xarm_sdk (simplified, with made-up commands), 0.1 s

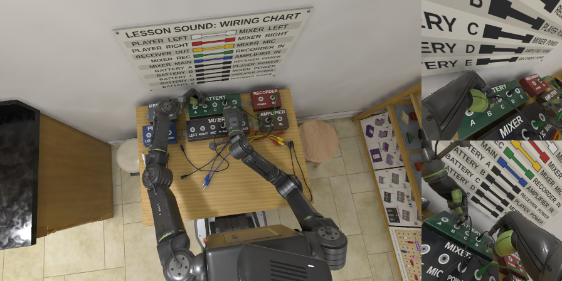R 580 -9 967, 49 1 -87, 87 0 49, 6, tips 15 32 124, 16 62 126, 6 44 74, -10 40 66, -21 39 60. L 668 77 922, -24 -77 -60, -97 20 12, 0, tips 14 -39 125, 17 -51 126, 7 -44 65, -10 -43 58, -22 -41 53. Base. Camera 255 104 1965, 21 -3 -98, -14 -99 0
right.set_servo_cartesian([580.2, -8.6, 967.4, 150.8, -0.8, 90.1])
right.set_gripper_position(51)
right.move_thumb(15.2, 31.9, 124.0)
right.move_index(15.7, 61.9, 125.7)
right.move_middle(6.4, 43.5, 73.9)
right.move_ring(-9.8, 40.4, 66.0)
right.move_little(-21.2, 39.3, 59.5)
left.set_servo_cartesian([668.5, 76.6, 922.2, 168.4, -52.3, -92.6])
left.set_gripper_position(0)
left.move_thumb(14.1, -38.9, 124.7)
left.move_index(16.6, -51.4, 125.6)
left.move_middle(6.5, -44.5, 65.3)
left.move_ring(-10.2, -42.6, 58.0)
left.move_little(-21.8, -41.0, 52.7)
base.move(0.0, 0.0, 0.0)

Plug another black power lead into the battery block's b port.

right.set_servo_cartesian([580.4, -8.7, 967.5, 150.8, -0.8, 90.2])
right.set_gripper_position(52)
right.move_thumb(15.3, 31.5, 123.9)
right.move_index(15.6, 61.8, 125.7)
right.move_middle(6.4, 43.8, 73.5)
right.move_ring(-9.9, 40.5, 65.8)
right.move_little(-21.3, 39.7, 59.4)
left.set_servo_cartesian([667.2, 75.0, 921.9, 168.3, -52.3, -92.6])
left.move_thumb(15.2, -47.3, 122.5)
left.move_index(17.6, -44.6, 123.6)
left.move_middle(6.5, -44.2, 64.9)
left.move_ring(-10.2, -42.7, 58.0)
left.move_little(-21.5, -41.0, 52.8)
